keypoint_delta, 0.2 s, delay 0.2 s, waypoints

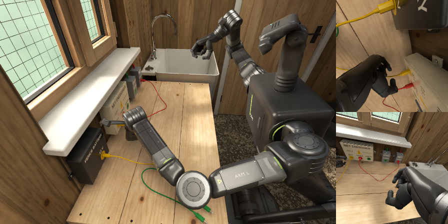R 159 339 863, -20 93 -32, -86 0 52, 13, tips 17 27 107, 17 66 108, 6 44 74, -10 40 66, -22 39 59. L -189 561 603, -27 35 90, 2 -93 37, 13, tips 16 -27 106, 17 -67 108, 7 -44 67, -10 -42 59, -22 -41 52. Base. Camera 641, 0 62 79, 100 1 0

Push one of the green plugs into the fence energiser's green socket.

R500500500496500503503500499t499500500i500500500m500499501r500500500l500500499 L518473469519516501515522492t502500501i500499500m500500506r500500504l501501506 B500500500
